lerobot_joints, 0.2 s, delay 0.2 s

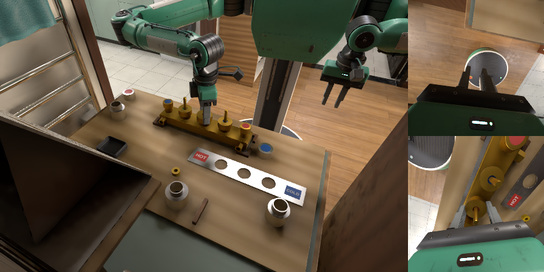R joints 75 52 -75 118 83 -97 -51, 508 -231 79, 1 0 -100, 91 42 1, 48. L joints 99 43 -96 136 -85 86 -97, 380 141 118, 0 0 -100, -16 -99 0, 26. Torso joints 548. Camera 1075 -76 560, -69 -19 -70, -27 96 1
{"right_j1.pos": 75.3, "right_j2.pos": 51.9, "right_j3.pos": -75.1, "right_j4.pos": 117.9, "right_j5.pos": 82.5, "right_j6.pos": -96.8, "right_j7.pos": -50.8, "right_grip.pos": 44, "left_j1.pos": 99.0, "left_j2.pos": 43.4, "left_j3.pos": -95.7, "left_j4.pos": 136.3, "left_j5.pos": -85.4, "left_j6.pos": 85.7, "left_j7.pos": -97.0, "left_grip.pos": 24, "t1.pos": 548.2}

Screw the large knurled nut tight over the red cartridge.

{"right_j1.pos": 72.9, "right_j2.pos": 51.5, "right_j3.pos": -72.4, "right_j4.pos": 118.0, "right_j5.pos": 81.3, "right_j6.pos": -98.5, "right_j7.pos": 2.6, "right_grip.pos": 39, "left_j1.pos": 98.9, "left_j2.pos": 43.3, "left_j3.pos": -95.7, "left_j4.pos": 136.3, "left_j5.pos": -85.6, "left_j6.pos": 85.7, "left_j7.pos": -97.0, "left_grip.pos": 24, "t1.pos": 549.3}
